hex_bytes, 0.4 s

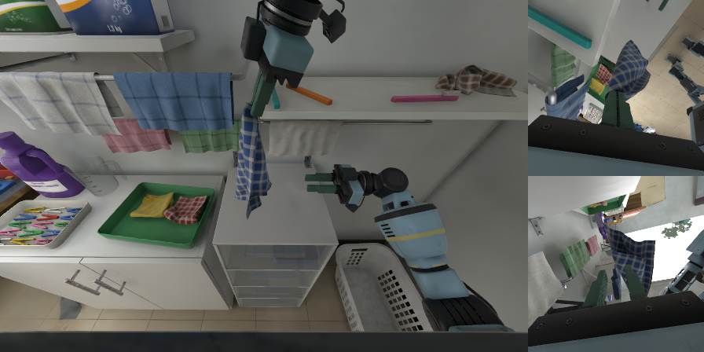R 131 352 348, -100 3 4, -4 0 -100, 30. L -12 124 311, -31 93 19, 22 26 -94, 2. Base. Head 0 43. Camera 1399, 0 68 73, 100 0 0

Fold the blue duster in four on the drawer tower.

80F8458118567D57F6B9081F7ED7FE800800800FED800800800800800
